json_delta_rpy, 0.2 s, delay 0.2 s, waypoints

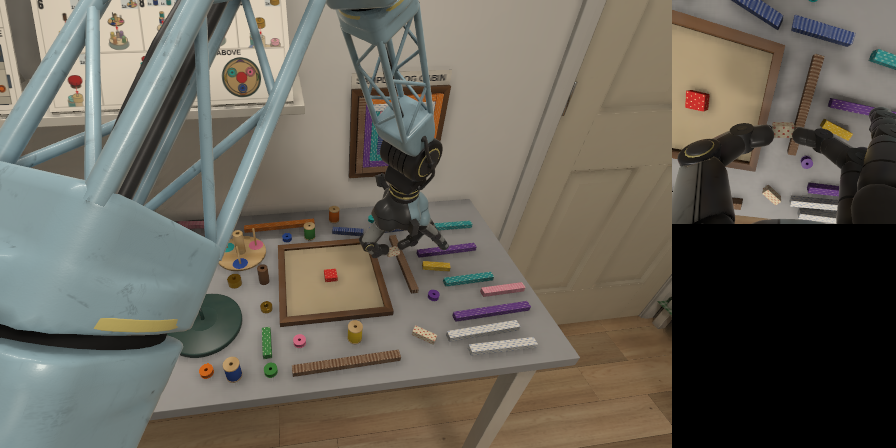R 759 -133 76, 15 3 -99, 55 -83 6, 22, tips 0 -24 158, 30 114 166, 0 20 160, -30 113 166. Camera 92 -165 679, 75 19 -63, 25 -97 1

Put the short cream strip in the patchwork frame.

{"arm": {"position": {"x": -17.9, "y": 64.8, "z": 0.5}, "rotation": {"roll": -0.2, "pitch": 0.4, "yaw": -4.7}, "grip": 0.12, "thumb": {"thumb_x": 0.0, "thumb_y": 1.7, "thumb_z": -0.8}, "index": {"index_x": 0.0, "index_y": -0.9, "index_z": 0.4}, "middle": {"middle_x": 0.0, "middle_y": -3.3, "middle_z": -1.3}, "ring": {"ring_x": 0.0, "ring_y": 1.4, "ring_z": -1.3}}}
